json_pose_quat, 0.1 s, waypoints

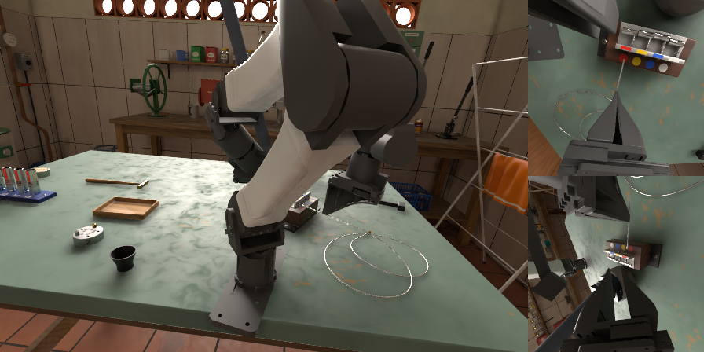R 71 -108 104, 32 66 -68, -4 -70 -71, 18. L 155 -103 54, -15 -7 -99, 27 96 -11, 0. Camera 163 -642 301, -26 91 -32, 95 29 6
{"right": {"position": [0.071, -0.108, 0.104], "rotation": [0.377, -0.912, 0.079, -0.142], "gripper": 0.018}, "left": {"position": [0.155, -0.103, 0.054], "rotation": [0.069, -0.140, -0.987, 0.047], "gripper": 0.000}}

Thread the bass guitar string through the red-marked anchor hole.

{"right": {"rotation": [0.374, -0.913, 0.083, -0.141]}, "left": {"position": [0.153, -0.103, 0.054], "rotation": [0.066, -0.140, -0.987, 0.048]}}
